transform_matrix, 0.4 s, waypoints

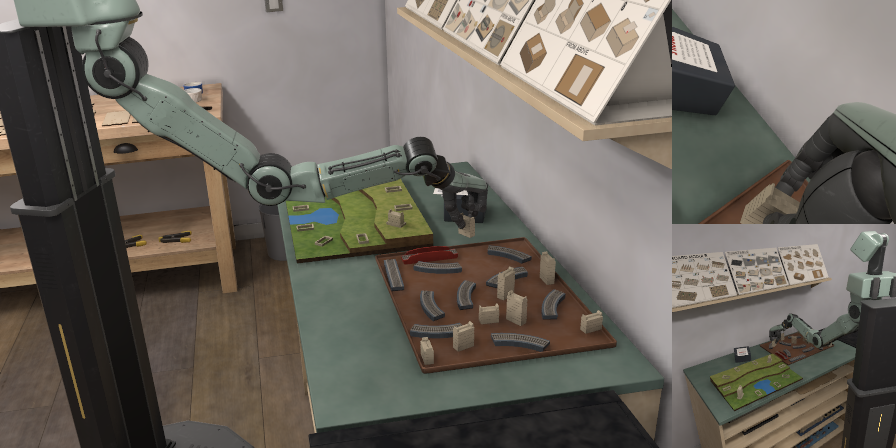R 778 324 103, 10 11 -99, 66 74 15, 3, tips 19 41 148, 22 73 150, 8 54 76, -14 50 68. Base. Camera 982 -1353 876, -28 86 -42, 96 28 -6
matrix: -0.746 0.659 0.098 0.778 0.666 0.738 0.108 0.324 -0.001 0.145 -0.989 0.103; gripper: 0.003; thumb: 0.019 0.041 0.148; index: 0.022 0.073 0.150; middle: 0.008 0.054 0.076; ring: -0.014 0.050 0.068
base: 0.000 0.000 0.000

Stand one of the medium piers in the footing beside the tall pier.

matrix: -0.688 0.719 0.101 0.711 0.726 0.681 0.092 0.391 -0.003 0.136 -0.991 0.112; gripper: 0.000; thumb: 0.021 0.053 0.145; index: 0.023 0.061 0.146; ring: -0.014 0.052 0.067
